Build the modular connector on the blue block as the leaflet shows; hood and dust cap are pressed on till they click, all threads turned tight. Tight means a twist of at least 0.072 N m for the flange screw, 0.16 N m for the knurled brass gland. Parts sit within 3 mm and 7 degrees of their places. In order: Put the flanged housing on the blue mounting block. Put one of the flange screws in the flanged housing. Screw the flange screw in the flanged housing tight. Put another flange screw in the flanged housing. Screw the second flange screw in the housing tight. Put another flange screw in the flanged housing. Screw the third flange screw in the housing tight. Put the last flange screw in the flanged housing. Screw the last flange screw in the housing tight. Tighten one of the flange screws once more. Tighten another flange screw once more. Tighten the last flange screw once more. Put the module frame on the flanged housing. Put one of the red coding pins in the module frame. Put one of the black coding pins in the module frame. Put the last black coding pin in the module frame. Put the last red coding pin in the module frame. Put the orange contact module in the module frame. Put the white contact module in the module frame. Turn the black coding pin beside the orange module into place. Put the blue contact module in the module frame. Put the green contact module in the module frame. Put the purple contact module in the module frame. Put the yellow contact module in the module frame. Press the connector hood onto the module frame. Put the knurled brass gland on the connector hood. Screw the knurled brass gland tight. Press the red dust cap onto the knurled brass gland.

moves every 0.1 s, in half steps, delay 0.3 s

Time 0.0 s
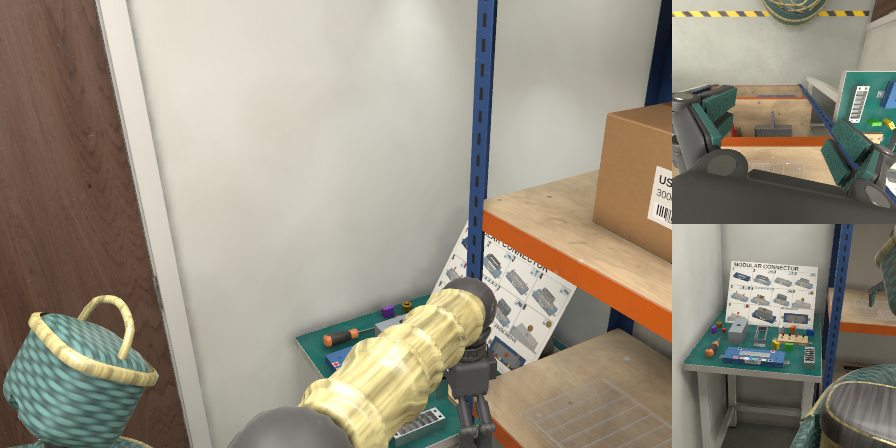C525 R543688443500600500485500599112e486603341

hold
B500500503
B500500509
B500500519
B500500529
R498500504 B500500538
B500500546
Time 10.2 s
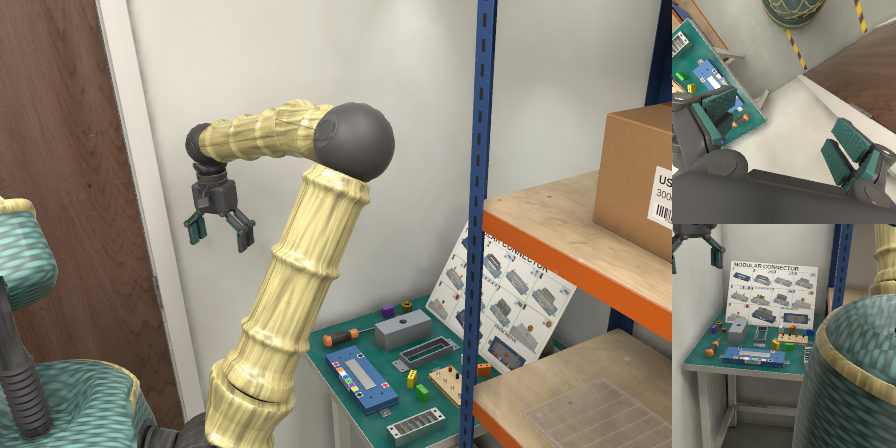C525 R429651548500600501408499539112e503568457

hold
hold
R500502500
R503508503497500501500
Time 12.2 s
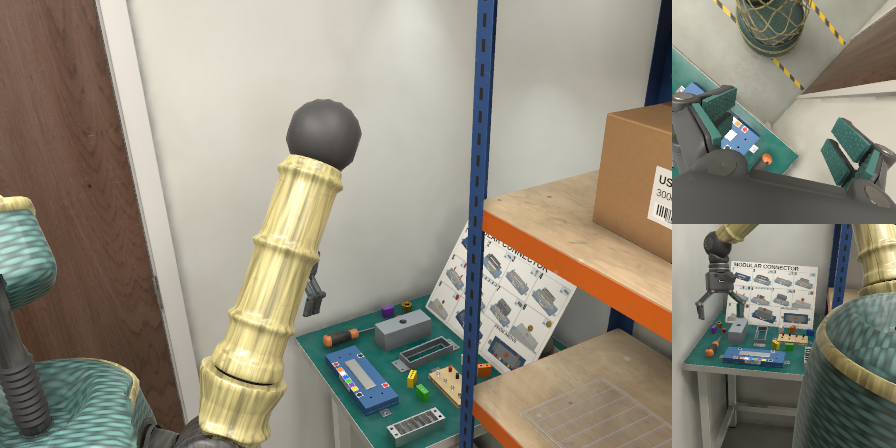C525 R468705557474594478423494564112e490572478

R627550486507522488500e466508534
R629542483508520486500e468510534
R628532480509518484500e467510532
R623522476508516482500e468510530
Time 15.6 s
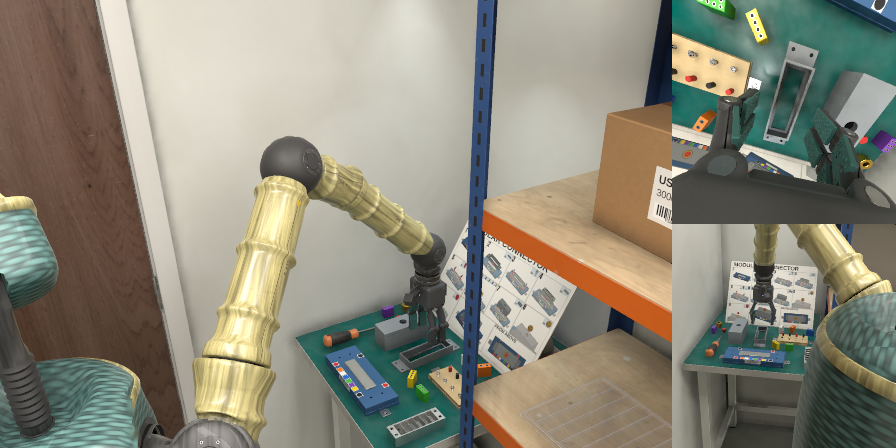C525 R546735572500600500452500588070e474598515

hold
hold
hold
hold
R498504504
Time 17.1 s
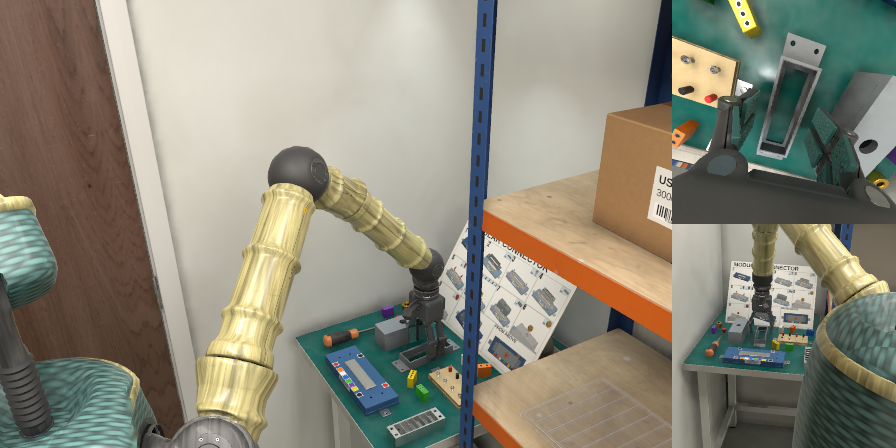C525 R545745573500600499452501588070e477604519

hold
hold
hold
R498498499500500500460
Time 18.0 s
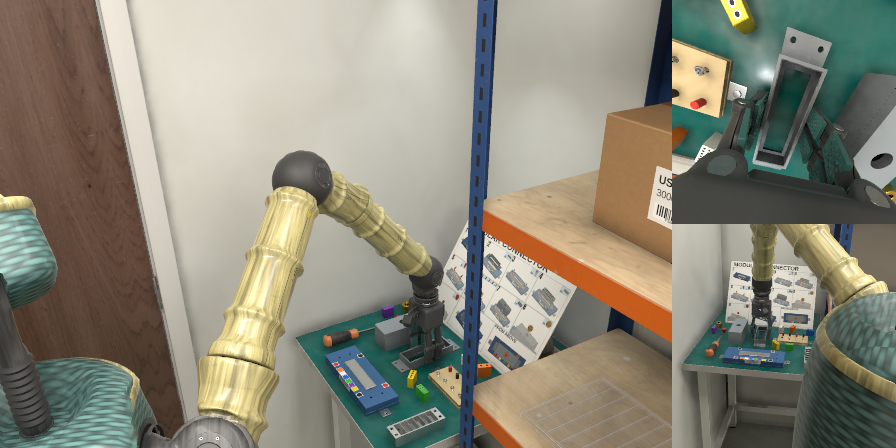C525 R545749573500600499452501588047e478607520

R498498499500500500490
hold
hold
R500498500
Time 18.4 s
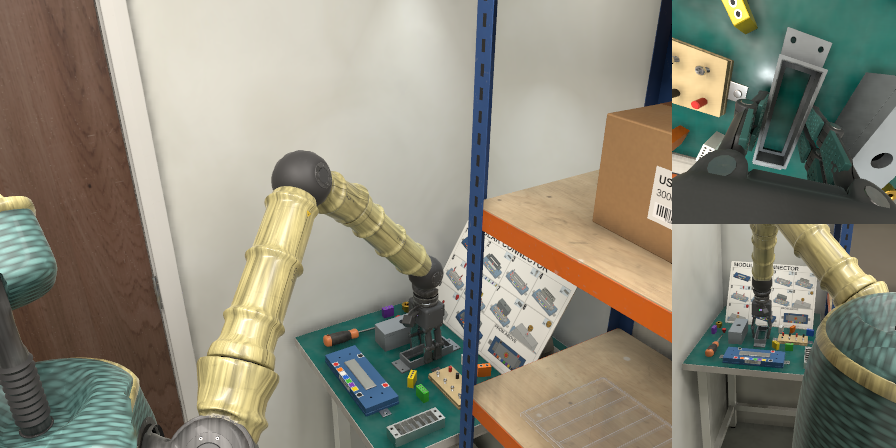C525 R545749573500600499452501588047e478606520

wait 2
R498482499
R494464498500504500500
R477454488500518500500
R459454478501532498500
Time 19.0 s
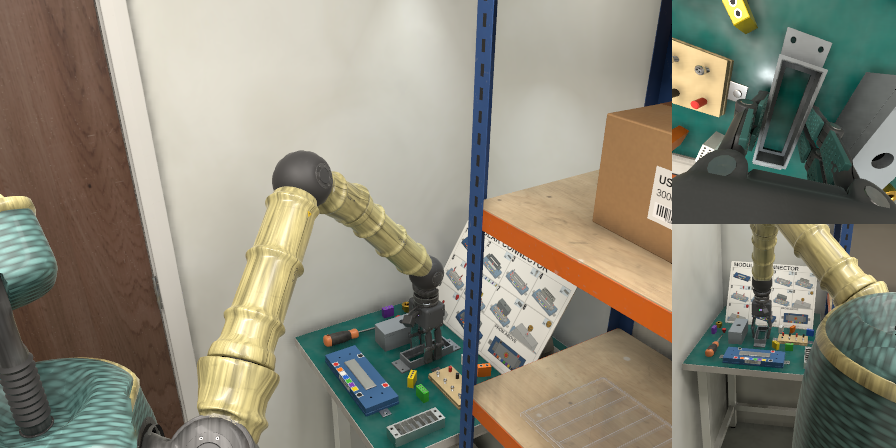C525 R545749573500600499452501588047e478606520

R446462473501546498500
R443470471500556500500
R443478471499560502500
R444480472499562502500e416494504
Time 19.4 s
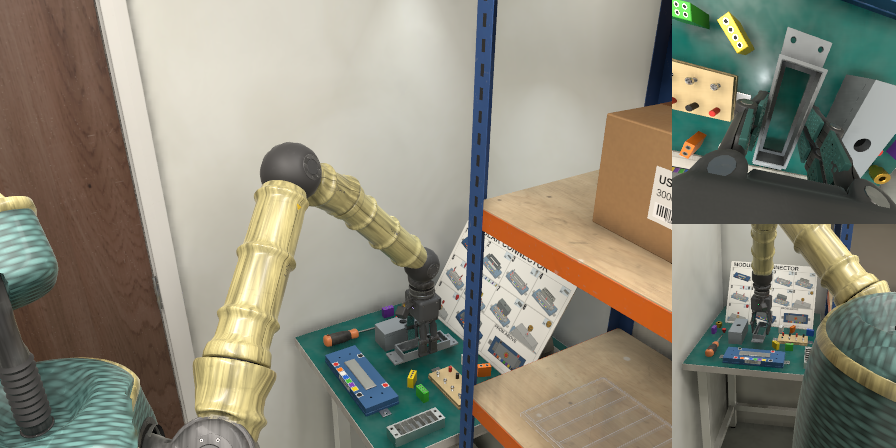C525 R539740570501600500468500595047e467598517

R448480474500564500500
R448482474500564500500
R448482474500564500500
R448482474500562500500
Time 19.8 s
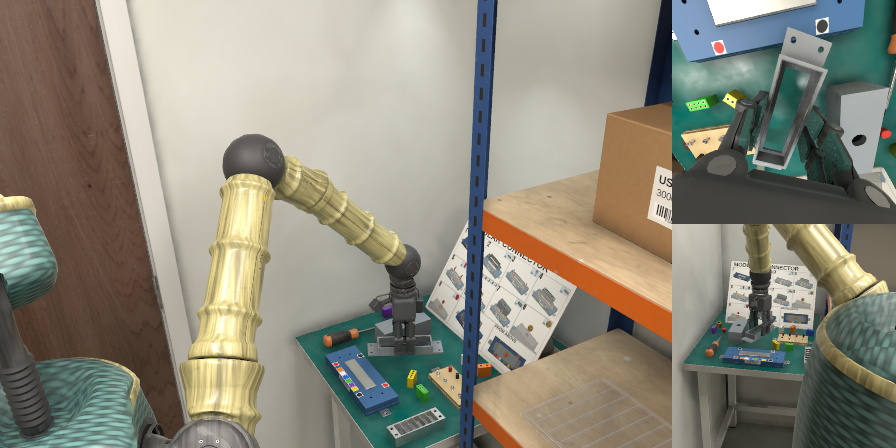C525 R529736565500600500508500600047e454596517

R448480474500562500500
R444480472499562502500e415508495
R440484468499558502500
R440494468500554500500
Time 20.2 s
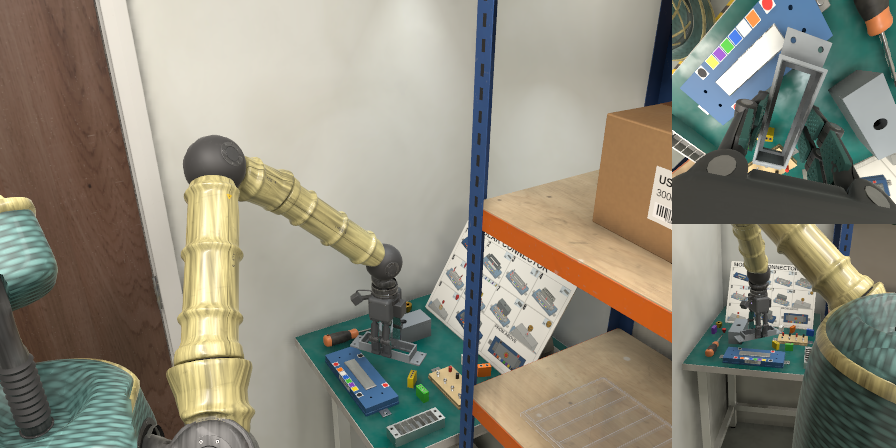C525 R516732558501600500559499581047e431596516

R454516476500538500500
R473536486497522501500
R492542494497510501500
R498532499
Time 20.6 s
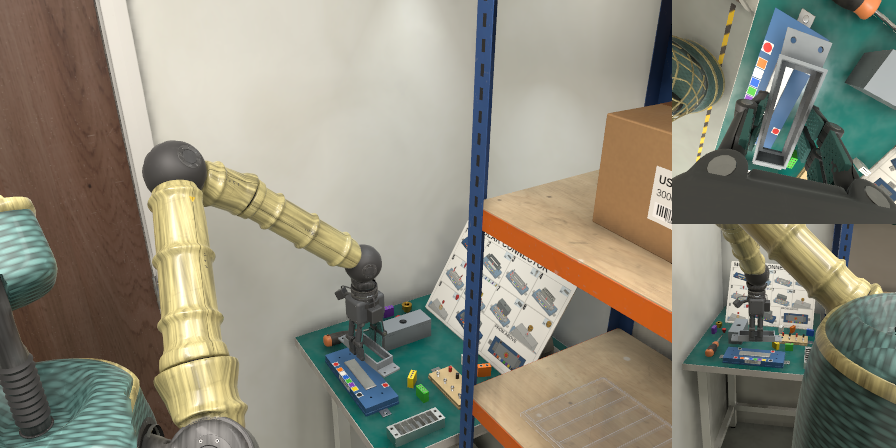C525 R503729552500600501587499549047e415598515

R499514497
hold
R500500500
hold
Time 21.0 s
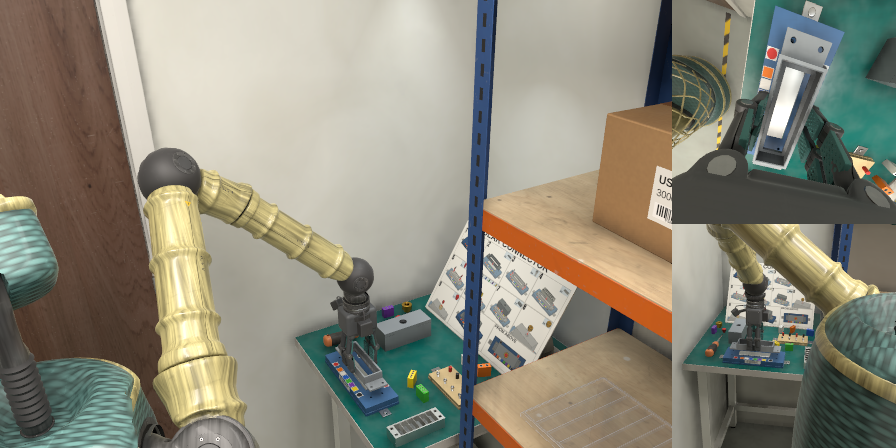C525 R501737551500600499590501543047e416601517

hold
hold
hold
R497500503
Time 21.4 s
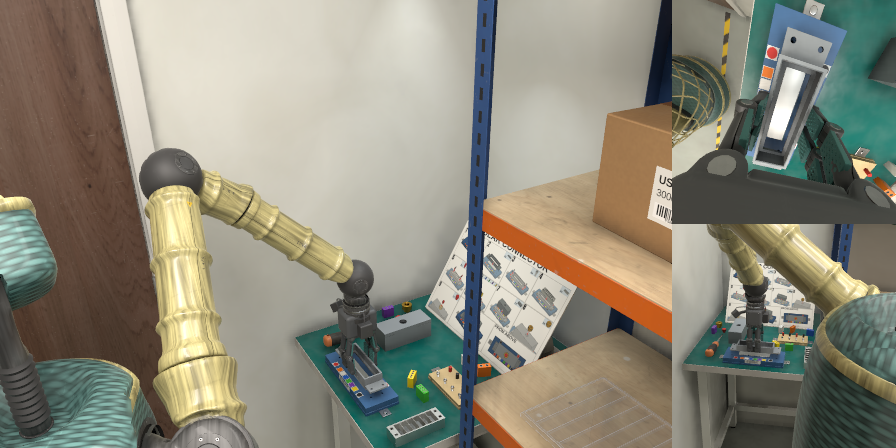C525 R501738551500600499590500544047e417601517

R495500507503500499500
R495500507e493504501
hold
R500504500
R500508500
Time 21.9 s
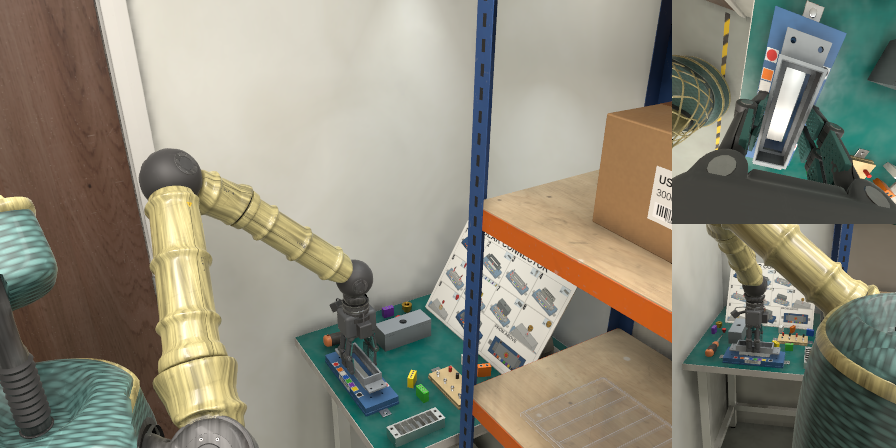C525 R501738552500600501590499543047e416601517

R500510500
R498508499
R498508499
R501510498
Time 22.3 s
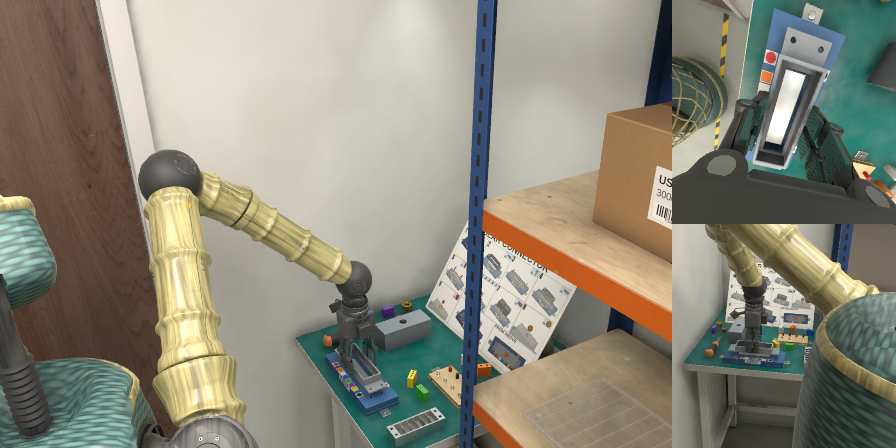C525 R501739552500600501590499544047e416602518

R500510500
R500510500
R500508500
R500506500
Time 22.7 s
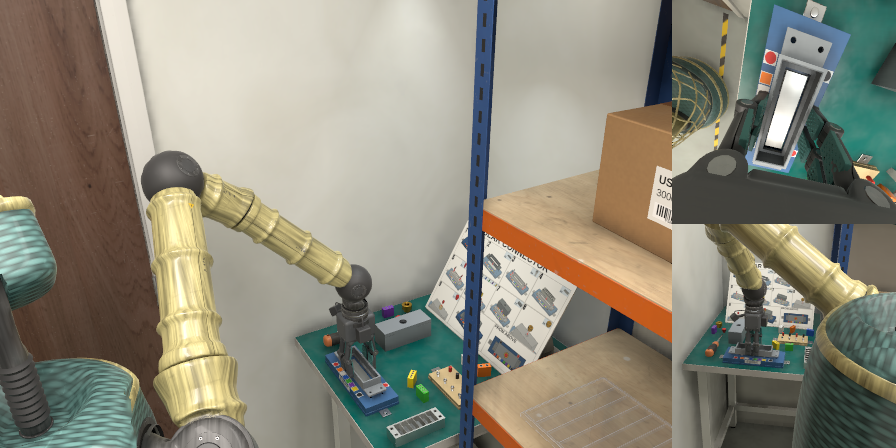C525 R501742552500600501590499543047e417603519

hold
R499504502
hold
hold
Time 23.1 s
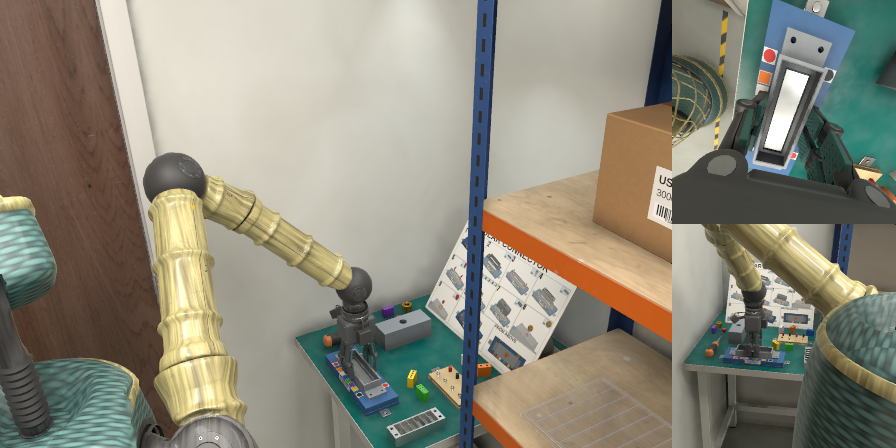C525 R501743552501600500590500544047e418604520

R500500500
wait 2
R499500502500500500500
R499500502500500500523
hold
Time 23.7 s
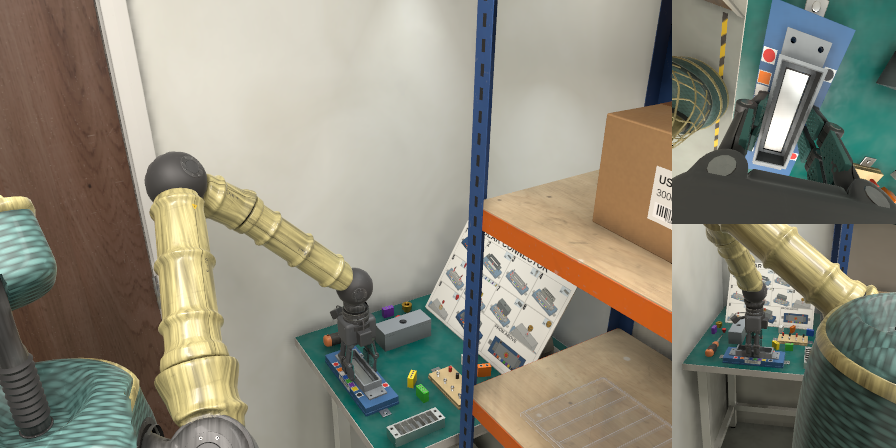C525 R501743552500600500590500543047e418604520

hold
hold
hold
hold
hold
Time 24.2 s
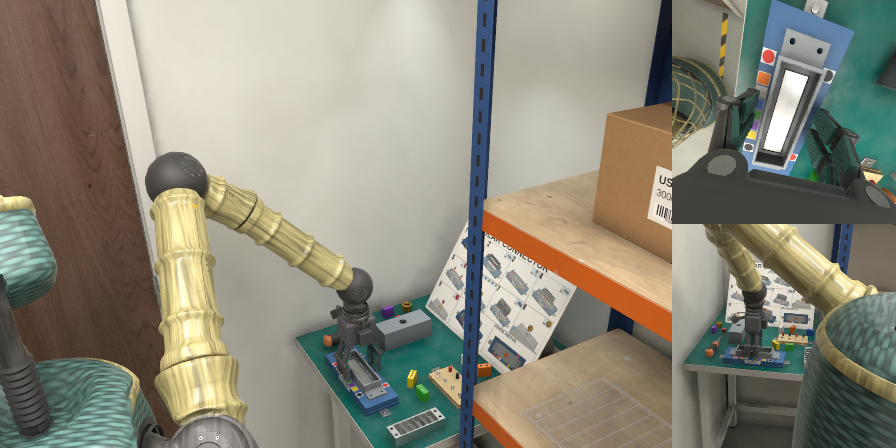C525 R501743552500600500590500543070e418604520

hold
R501498498
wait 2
R498484499
R498466499
R503444497
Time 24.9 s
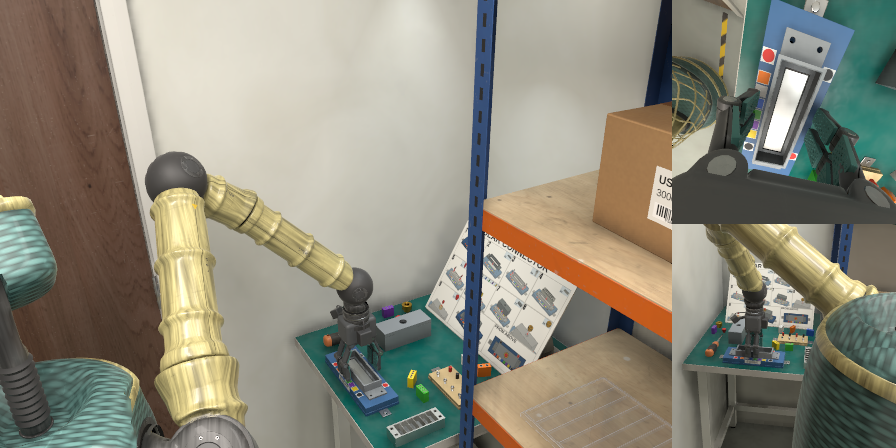C525 R501743552500600500590500543070e418604520

R514432493
R542444483e515474485
R572464469e546482498
R587486463e569486505
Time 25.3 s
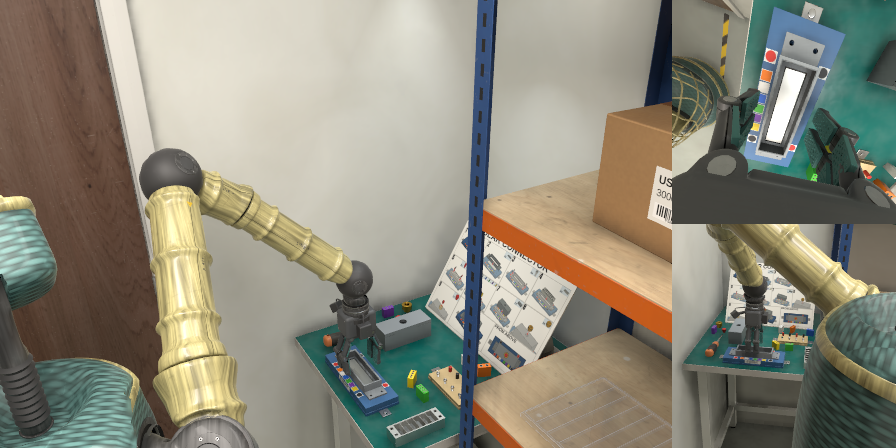C525 R502734551500600501590500543070e416598515

R591498460e579492507
R591498460e581496508
R591498458e580496506
R591500460e581498504
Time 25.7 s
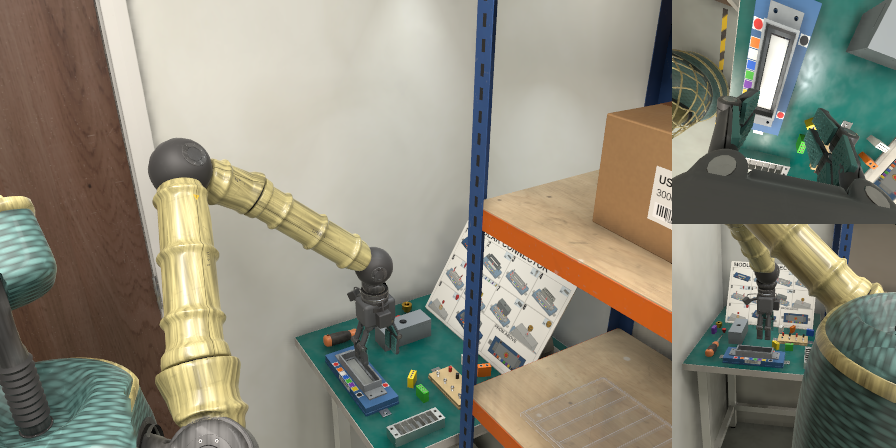C525 R517728545500600500590500543070e429595515

R591500460e580502501
R591498460e581504499
R589502459e579506499
R584518461
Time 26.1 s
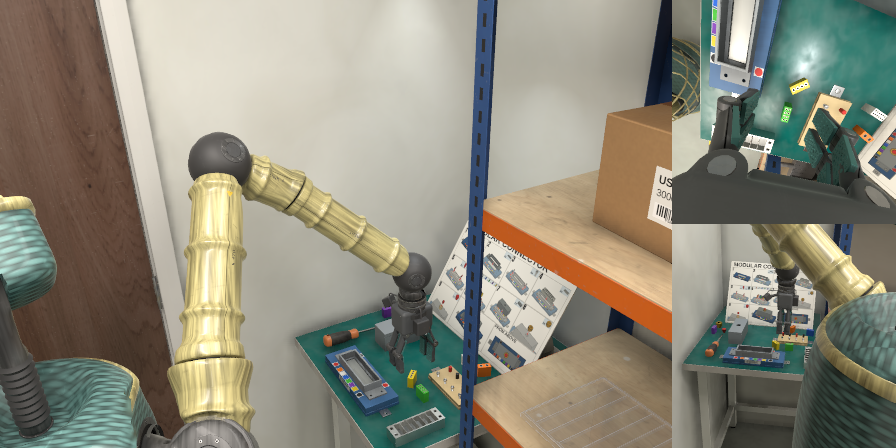C525 R538728536500600500590500543070e448594516

R570536469
R543550479
R517552492
R501542498
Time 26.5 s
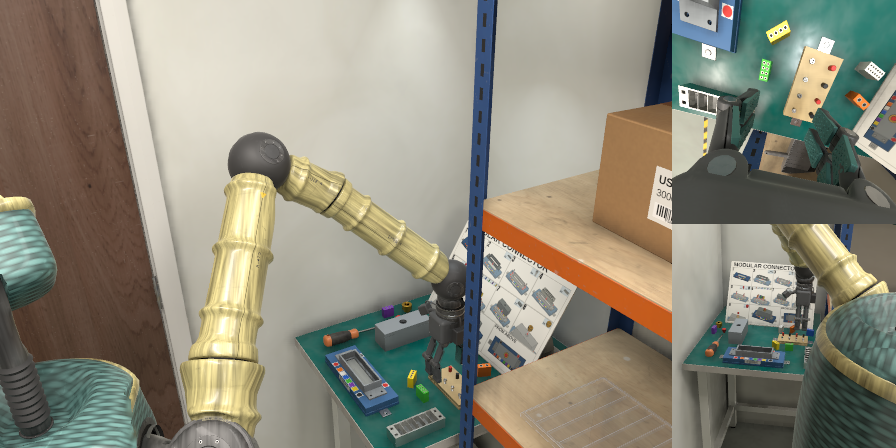C525 R555729528500600501590500543070e462596516

R497528501
R498514499
R498506499
R498502499
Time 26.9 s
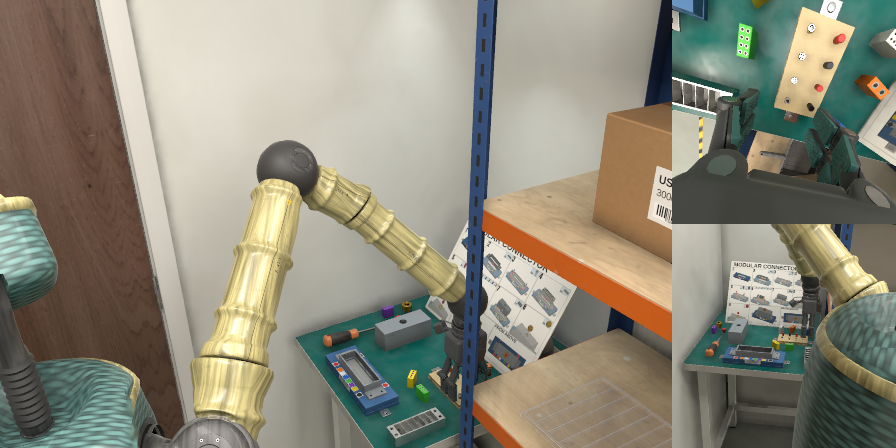C525 R561740526500600500590500543070e472600518

hold
hold
R502500494500500500460
R504500491499500502460
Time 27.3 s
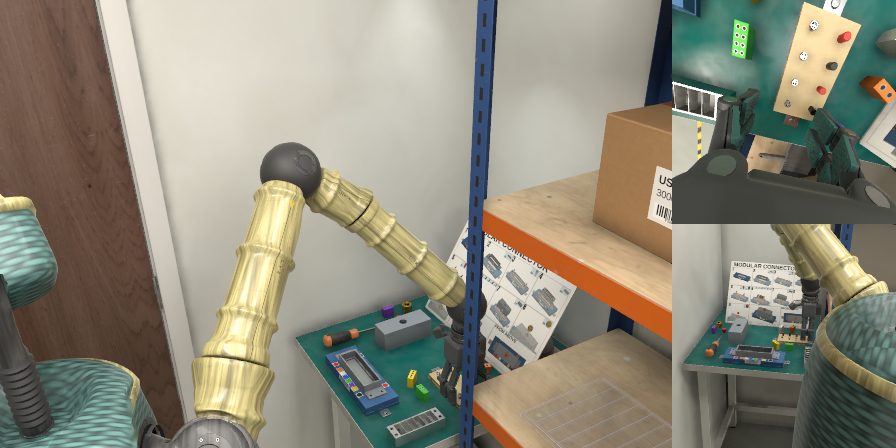C525 R561742526500600500590500543070e473601518

R502500494499500502460
R501500498500500500468
R500504500
R500508500
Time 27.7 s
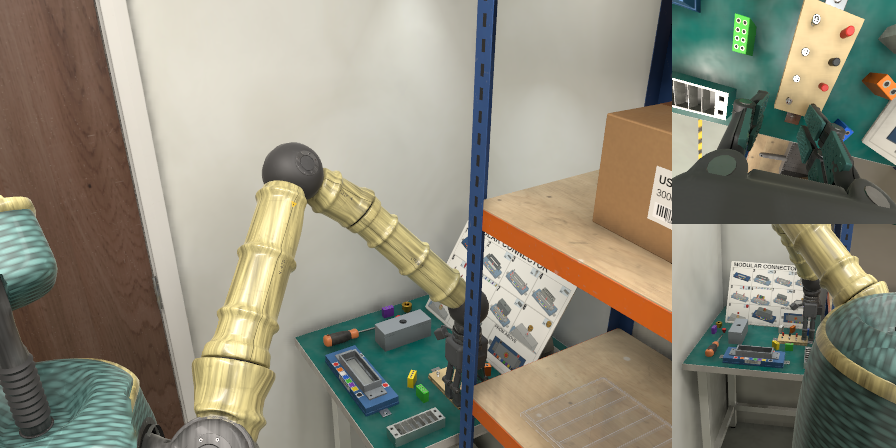C525 R561743525499600500590501543037e474601518

R500512500
R498514499
R498510499
R498506499
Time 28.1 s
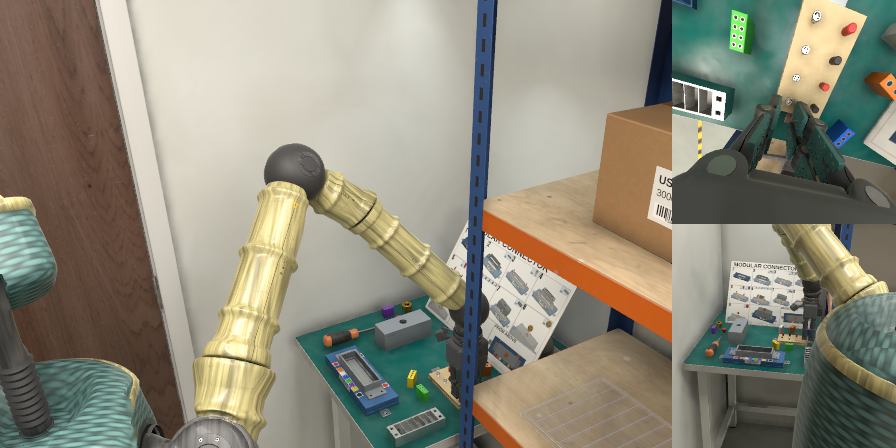C525 R562744525500600500590500543018e475602518

hold
hold
hold
R498498499500500500482
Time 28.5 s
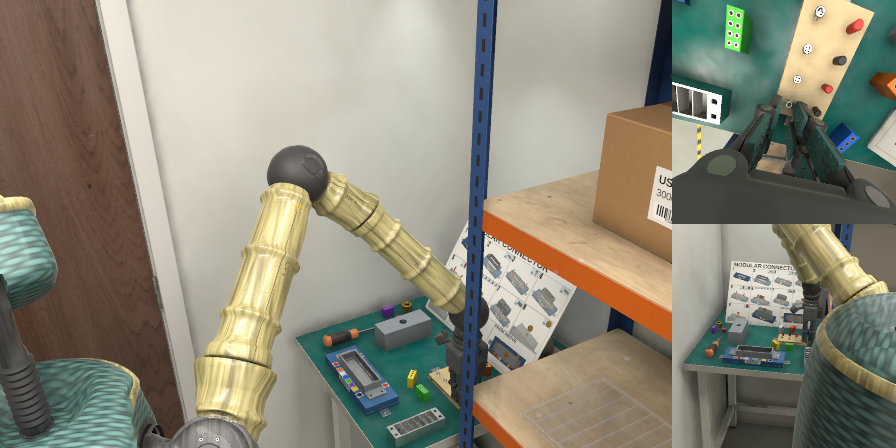C525 R561746525500600500590500543018e476603518

hold
hold
hold
hold
hold
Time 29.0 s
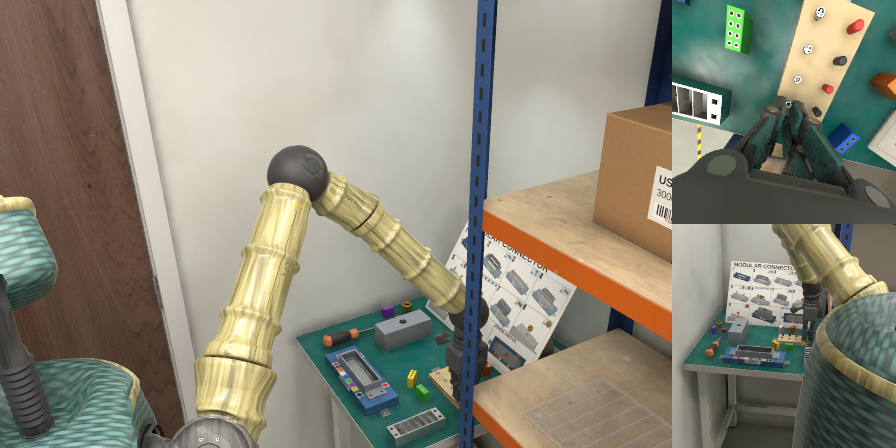C525 R561746525499600500590500543008e476603518

R498482499
R494466500e472488499
R470456500e453478498
R443458502
R420464503
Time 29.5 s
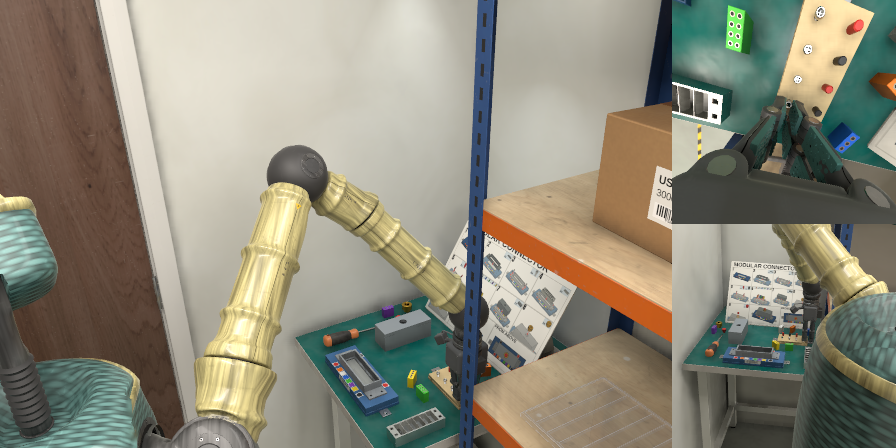C525 R561744525499600500590500543008e474602518

R408474502
R403478503
R403480503500500500500e409476485
R403480503
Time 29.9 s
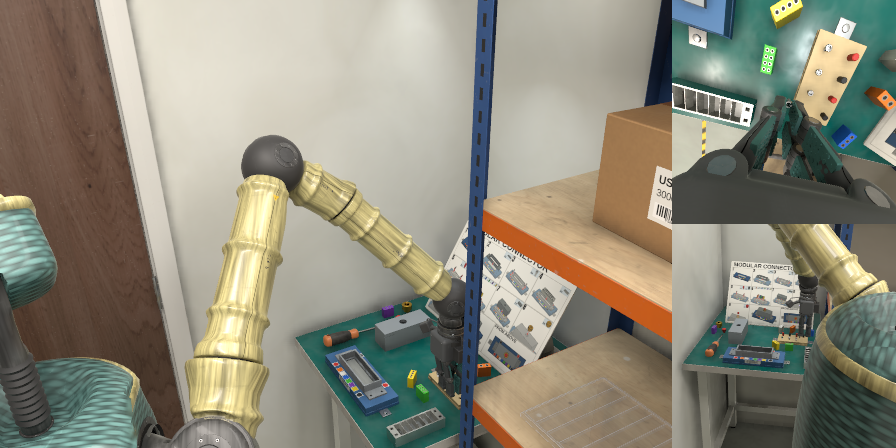C525 R548736525500600500590500543008e458594516

R401480504
R402484502
R408496502
R436518503e453504498
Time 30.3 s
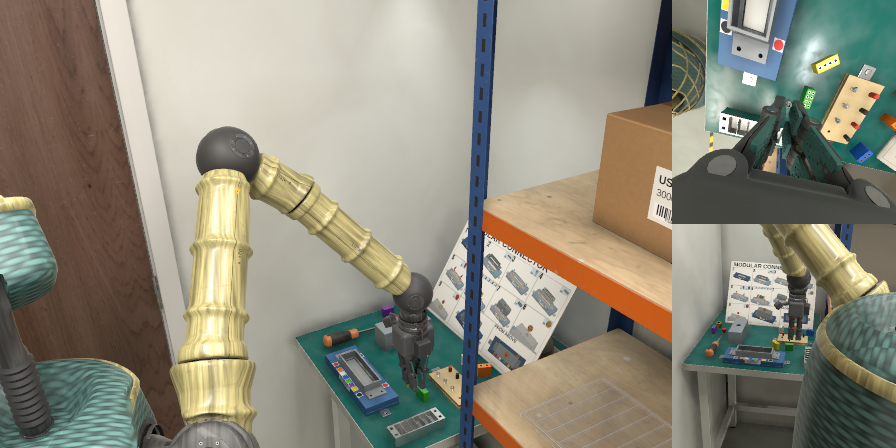C525 R526732526501600501590499543008e438589511

R465540500
R488544502
R498534499
R499516497
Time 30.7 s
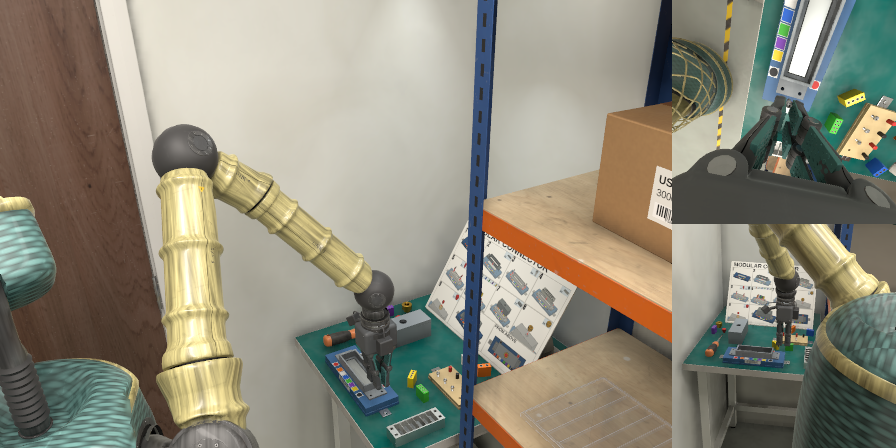C525 R510733526501600500590499543008e427589510

R498504499
hold
hold
hold
